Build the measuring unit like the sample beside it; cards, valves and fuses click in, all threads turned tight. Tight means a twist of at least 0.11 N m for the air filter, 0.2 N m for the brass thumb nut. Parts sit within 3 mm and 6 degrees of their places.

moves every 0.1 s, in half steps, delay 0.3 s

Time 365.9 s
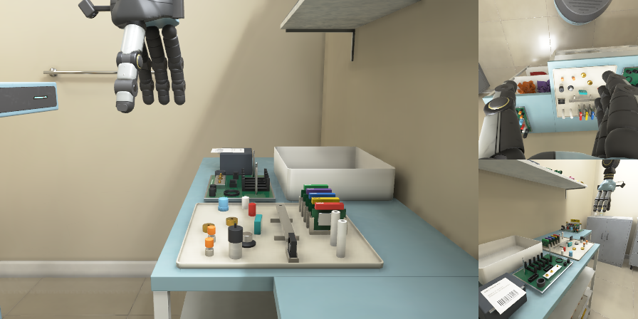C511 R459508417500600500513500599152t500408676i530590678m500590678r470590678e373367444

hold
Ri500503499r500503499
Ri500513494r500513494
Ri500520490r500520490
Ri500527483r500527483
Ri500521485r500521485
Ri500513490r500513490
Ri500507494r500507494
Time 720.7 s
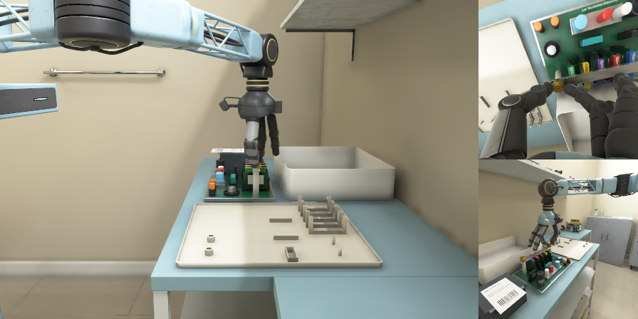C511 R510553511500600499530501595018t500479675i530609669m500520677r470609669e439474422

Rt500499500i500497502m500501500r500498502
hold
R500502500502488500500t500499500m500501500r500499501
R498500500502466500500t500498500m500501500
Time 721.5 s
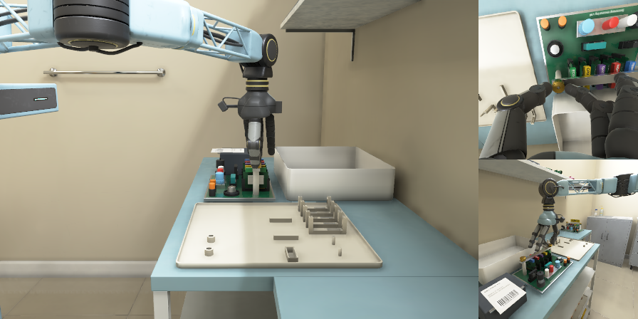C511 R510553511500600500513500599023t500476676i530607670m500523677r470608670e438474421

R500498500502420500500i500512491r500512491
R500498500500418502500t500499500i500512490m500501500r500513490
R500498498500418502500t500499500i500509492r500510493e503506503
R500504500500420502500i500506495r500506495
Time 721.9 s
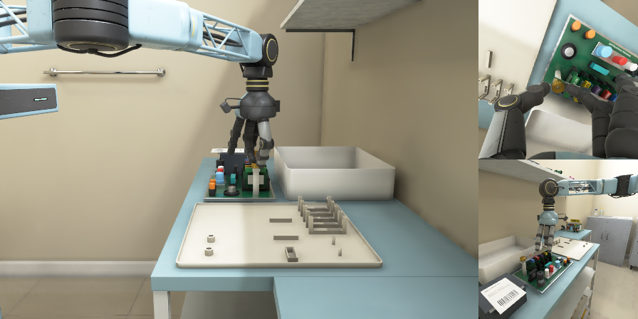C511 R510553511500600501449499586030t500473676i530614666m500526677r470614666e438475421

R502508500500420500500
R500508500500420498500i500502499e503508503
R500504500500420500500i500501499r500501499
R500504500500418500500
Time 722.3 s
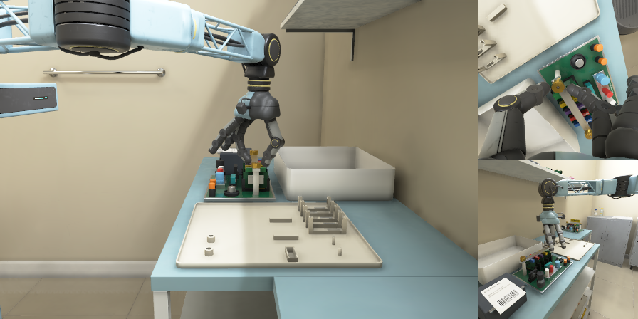C511 R510554511498600501409498542031t500472676i530623658m500526678r470624658e439476422

R500502500500418500500e500502500
R498500500500420500500
R500500500500424500500i500501500
R500502502500428498500e500502500
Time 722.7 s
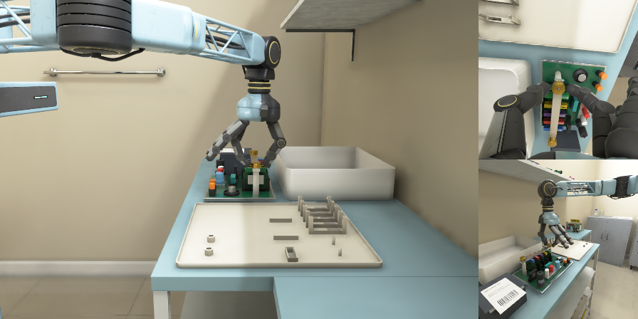C511 R510555511498600499401498489031t500472676i530624657m500526678r470624657e439476422

R498502502500448500500
R500500500500476500500
hold
hold
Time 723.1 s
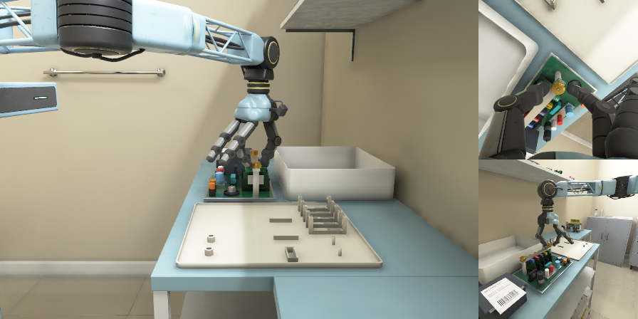C511 R510555511499600498423498436031t500472676i530625657m500526678r470624657e439477423

hold
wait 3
R498500498500504500500t500503500m500498500
R498500498500506500500t500505500m500496500
hold
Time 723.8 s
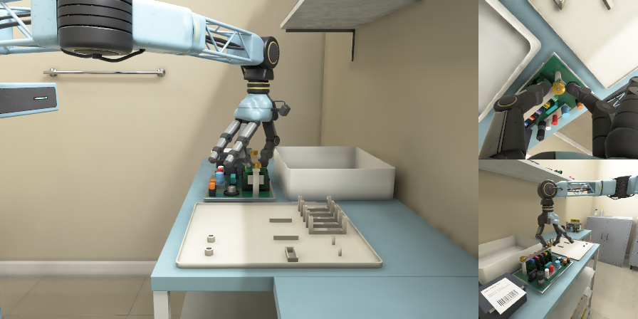C511 R510555511499600498425498434031t500472676i530625657m500526678r470624657e439477423

Rt500504500m500496500
Rt500499500m500496500
Rm500496501
Rt500501500m500499500
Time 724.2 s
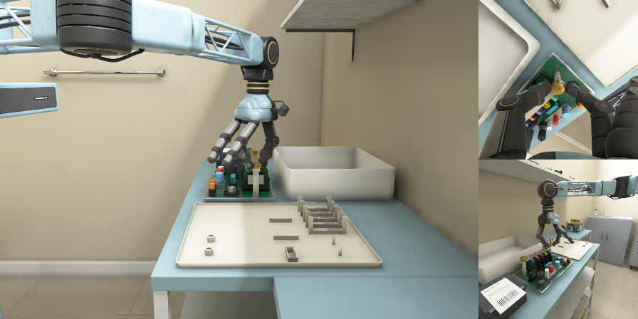C511 R510555511499600498423498436025t500475676i530625657m500523678r470624657e439477422

Rt500514495i500498502m500484493r500497503
Rt500525490i500494505m500467483r500494505
Rt500532485i500492507m500457475r500493506
Ri500492506r500492506
Ri500492506m500457475r500492506
Ri500492506r500492506
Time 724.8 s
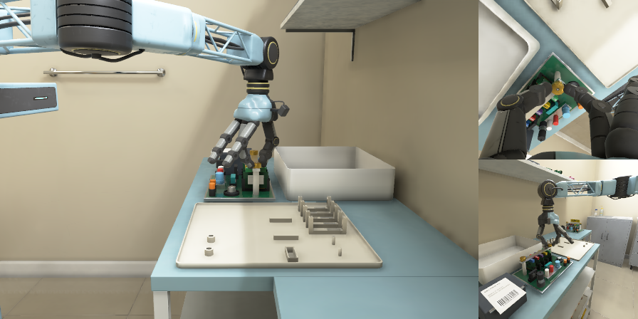C511 R510555511499600498423498436019t500477675i530623659m500519677r470622659e439477422

R500498500500504500500i500492505r500492505
R500498500500520500500i500492505r500492505
R500498500500536500500i500494504r500492505
R500498500500552500500i500493504r500492505
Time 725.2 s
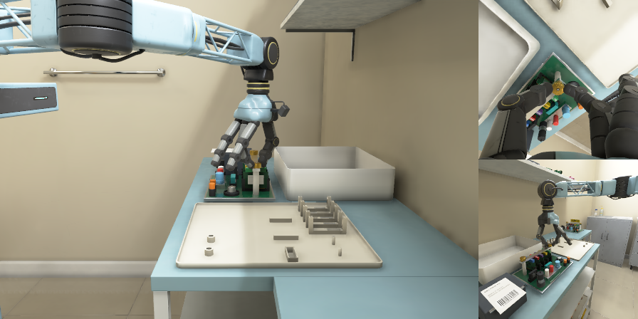C511 R510555511499600498423498436018t500478675i530611668m500519677r470611668e439477423

R500498500500564500500i500495503r500492504e500506498
R500498500500568500500
R500498500500568500500
R500498500500560500500i500499500r500497501
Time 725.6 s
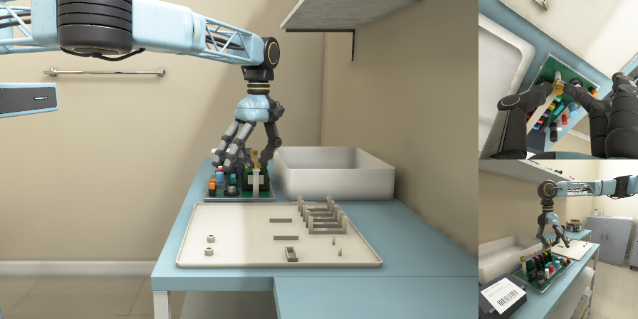C511 R510555511498600499410498457018t500478675i530604673m500519677r470602673e439476423

R500498500500550500500
R500498500500530500500
Ri500497501
hold
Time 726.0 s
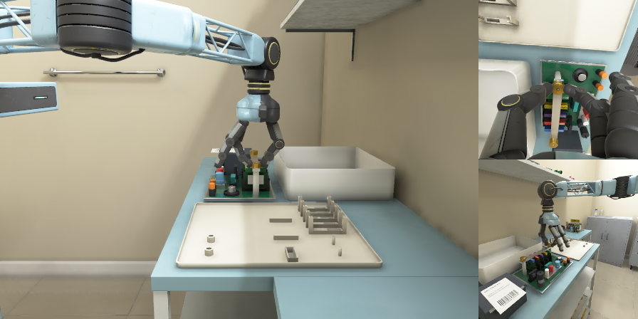C511 R510555511498600500400498508018t500478675i530600674m500519677r470596676e439476422

Ri500496502
R500498500500504500500e500506500
R500498500500524500500e499508494
R500498500500542500500
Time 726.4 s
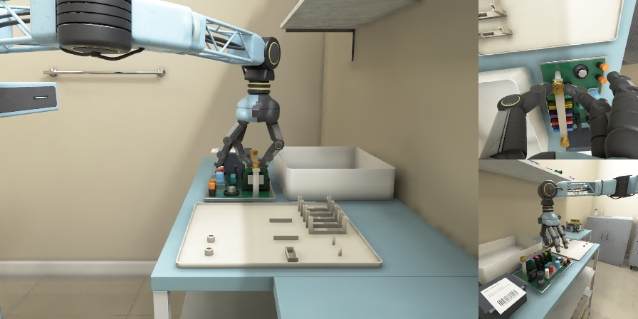C511 R510555511498600500401498517018t500478675i530597675m500519677r470595676e439476422

R500500500500532500500
R500498500500514500500
hold
hold
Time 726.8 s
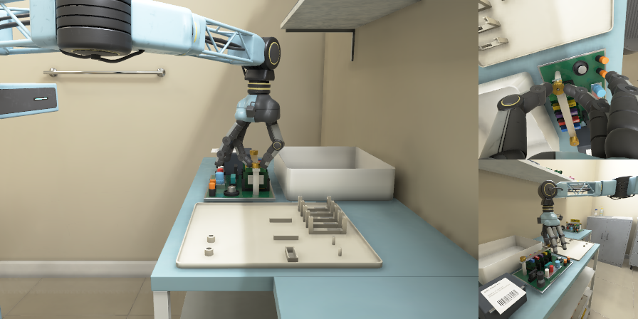C511 R510555511498600500406498534018t500478675i530595676m500519677r470595676e439477422

R500500500500504500500t500523490m500466483
R500500500500506500500t500508497m500488496
Rt500499500m500500501
Rm500500499
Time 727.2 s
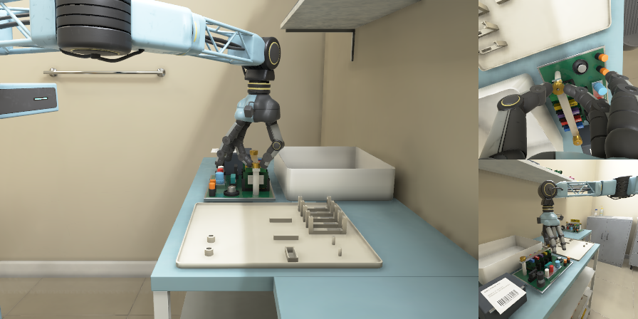C511 R510555511498600500407498537018t500478675i530595676m500520677r470595676e439477422

Rt500499500m500500499
Rm500500499
Rt500498500m500502500
Rt500493500i500510495m500506500r500510495
R500498500500498500500t500488500i500517491m500511500r500519489
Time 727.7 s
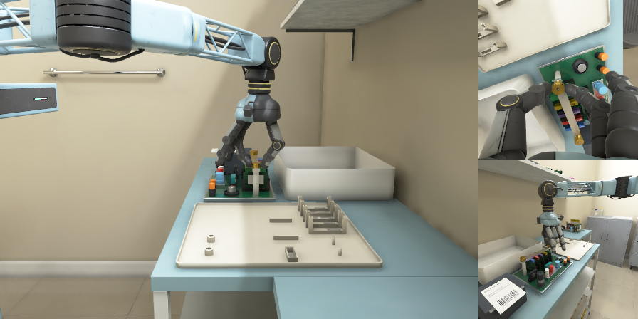C511 R510555511498600500408498538024t500476675i530595676m500522677r470595676e439477422

R500496500500496500500t500487500i500521487m500512500r500520488
R500490500t500488500i500517487m500512500r500518488
R498486500t500489500i500512490m500511500
R498476500t500490500i500508493m500510500r500507494
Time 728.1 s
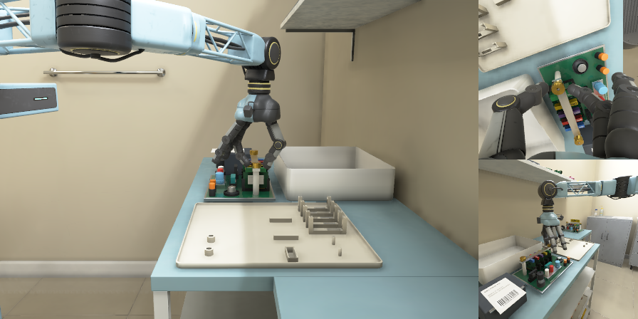C511 R510555511498600500407498537043t500465676i530611668m500532677r470611667e439477422

R500468498r500504496
R495462497
R483458498e494482491
R464458496i500501499e485480479
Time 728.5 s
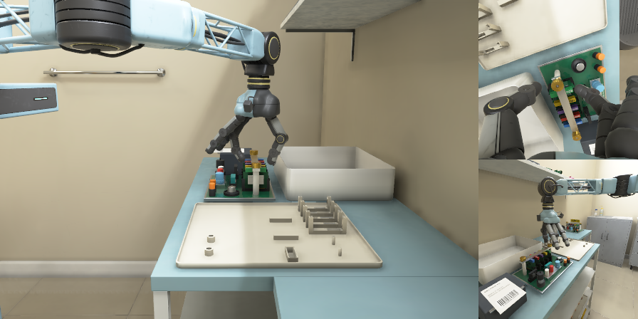C511 R510551511498600500407498537065t500455676i530623658m500543677r470622659e439475422

R445460494e479478470
R426464492500500498500e470476460
R413468489e465482453
R405478489e463484453
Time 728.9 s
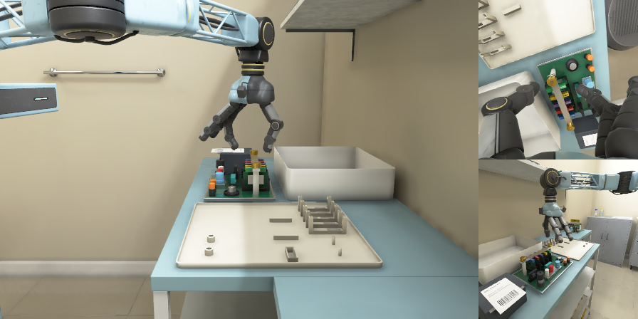C511 R503541510498600500407498537069t500453676i530624657m500545677r470624657e435469418

R405482489500502500500e463486457
R409488490e464488459
R416492491e470492468
R426500492e472496469
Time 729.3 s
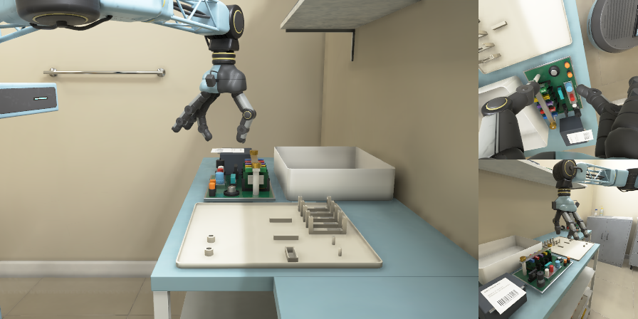C511 R484536508501600500407501538070t500453676i530625657m500545677r470624657e427465407

R437504494500500502500e479500478
R452512495e484504483
R466516495e489508488
R483512498e494506493
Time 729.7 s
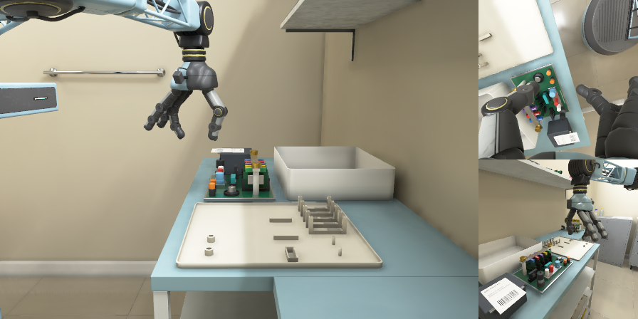C511 R469535507501600500407501538070t500453676i530625657m500545677r470624657e422464402

Re500502500
R500500500498500500500
R500500500
R500500500500500500500
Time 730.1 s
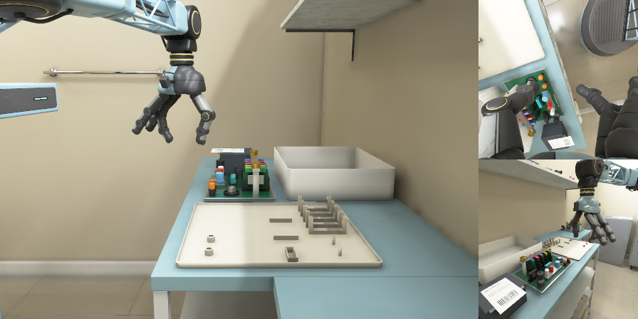C511 R463537506500600500408500538070t500453676i530625657m500545677r470624657e419464399

hold
hold
hold
hold
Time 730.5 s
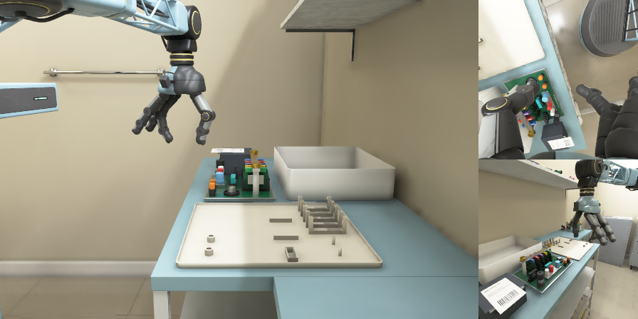C511 R463537506501600500408501538070t500453676i530625657m500545677r470624657e420464399

hold
hold
hold
hold
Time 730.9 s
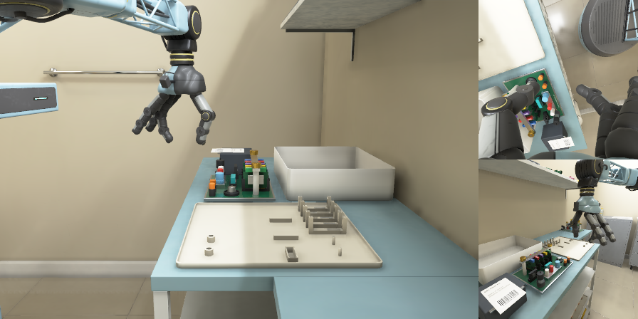C511 R463537506500600500408501538070t500453676i530625657m500545677r470624657e420464399

hold
hold
hold
hold
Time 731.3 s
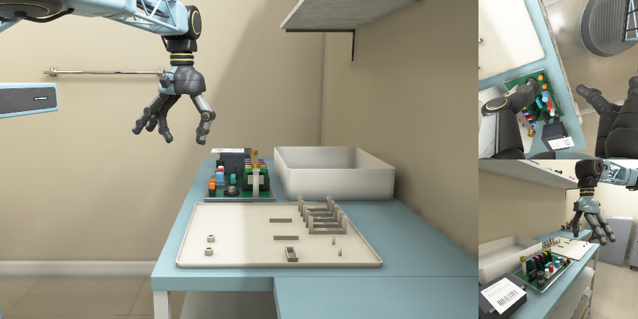C511 R463537506501600500408501538070t500453676i530625657m500545677r470624657e420464399

done
